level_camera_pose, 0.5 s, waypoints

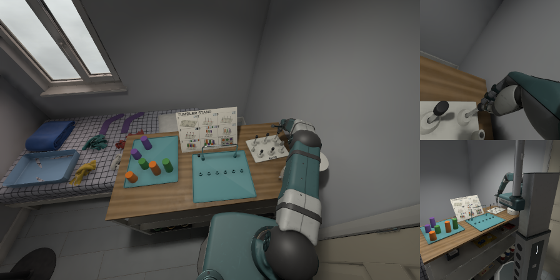R 501 828 717, 4 100 9, 42 -9 90, 0, tips 15 41 124, 23 49 125, 7 49 125. Base. Camera 959, 0 79 61, 100 0 0
R625707429504600509542491590000t500500500i500500500m500500500 B500500500

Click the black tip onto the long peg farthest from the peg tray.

R624703427503600508542491590000t501508497i499497499m499497499
